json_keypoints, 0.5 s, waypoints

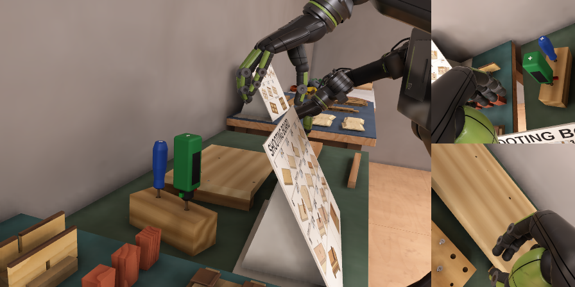R 382 -111 116, 8 1 -100, 97 21 8, 15, tips 15 31 124, 23 61 125, 6 63 125, -10 40 65, -21 39 59. L 439 399 321, 0 0 -100, -98 -20 0, 73, tips 15 -3 124, 21 -91 125, 4 -91 125, -12 -91 122, -27 -89 109. Base. Camera 414 1060 408, 17 -95 -26, -98 -19 7
{"right": {"points": [372.1, -112.3, 235.7, 365.0, -115.0, 114.6, 399.5, -107.5, 117.6], "thumb": [15.2, 31.2, 123.8], "index": [23.4, 60.8, 124.8], "middle": [6.0, 62.5, 124.7], "ring": [-9.8, 40.3, 65.1], "little": [-21.4, 39.1, 59.0]}, "left": {"points": [438.2, 398.9, 440.9, 393.3, 389.2, 320.7, 484.2, 408.1, 321.1], "thumb": [14.6, -3.0, 124.3], "index": [21.3, -90.9, 125.5], "middle": [3.9, -90.8, 125.1], "ring": [-12.2, -91.4, 121.7], "little": [-26.9, -89.5, 109.0]}, "base": [0.0, 0.0, 0.000]}

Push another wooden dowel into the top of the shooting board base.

{"right": {"points": [351.0, -13.3, 217.2, 347.9, -16.1, 96.1, 379.3, -4.1, 99.7], "thumb": [15.3, 33.2, 123.8], "index": [23.4, 61.3, 124.9], "middle": [6.0, 61.1, 125.1], "ring": [-9.8, 40.1, 65.8], "little": [-20.6, 39.3, 58.9]}, "left": {"points": [438.8, 399.1, 441.0, 393.7, 389.4, 320.8, 484.8, 408.3, 321.1], "thumb": [14.5, -2.9, 124.3], "index": [21.5, -91.0, 125.4], "middle": [3.9, -91.0, 125.2], "ring": [-12.2, -91.5, 121.7], "little": [-27.7, -92.9, 107.6]}, "base": [-0.1, 0.1, 0.000]}
